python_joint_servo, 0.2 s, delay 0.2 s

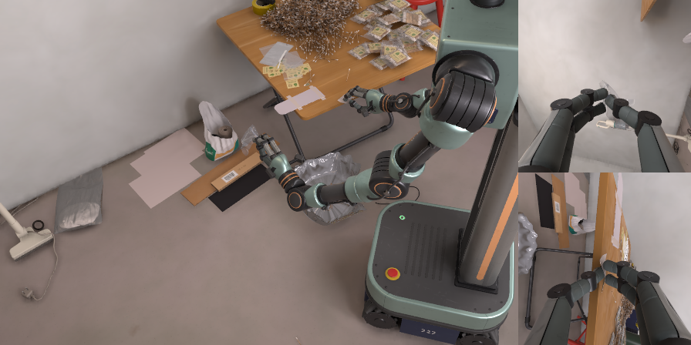R joints -29 7 87 -110 -24 127, 393 -366 557, 87 -36 -34, 32 -13 94, 0, tips 0 -8 145, 12 6 145, -12 7 145. L joints 16 -8 39 132 -58 -155, 601 9 679, 74 -63 24, 26 -6 -96, 0, tips 0 9 146, 12 -3 144, -12 -3 143. Torso joints 575. Camera 146 1086 1853, 27 -61 -75, -95 -29 -10
right.servo_j([-0.514, 0.118, 1.515, -1.926, -0.412, 2.220])
right.gripper.move(0.000)
right.move_thumb(0.000, -0.008, 0.145)
right.move_index(0.012, 0.006, 0.145)
right.move_middle(-0.012, 0.007, 0.145)
left.servo_j([0.282, -0.140, 0.675, 2.310, -1.004, -2.713])
left.gripper.move(0.000)
left.move_thumb(0.000, 0.009, 0.146)
left.move_index(0.012, -0.003, 0.144)
left.move_middle(-0.012, -0.003, 0.143)
torso.move(0.575)

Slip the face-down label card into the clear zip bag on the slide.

right.servo_j([-0.521, 0.112, 1.544, -1.857, -0.419, 2.149])
right.move_thumb(0.000, -0.007, 0.144)
right.move_index(0.012, 0.004, 0.144)
right.move_middle(-0.012, 0.005, 0.144)
left.servo_j([0.281, -0.140, 0.676, 2.310, -1.004, -2.713])
left.move_thumb(0.000, 0.007, 0.145)
left.move_index(0.012, -0.002, 0.143)
left.move_middle(-0.012, -0.002, 0.143)
